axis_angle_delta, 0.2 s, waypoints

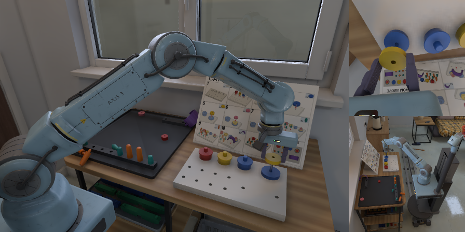R 495 -475 98, 0 -1 -100, 1 100 -1, 46. Base. Camera -156 -474 532, 81 39 -44, 42 -91 -3

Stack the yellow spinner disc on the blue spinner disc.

position: -0.1 -0.1 -1.1; rotation: -0.82 0.56 0.10 0.6; gripper: 3.7
base: 0.0 0.0 0.0
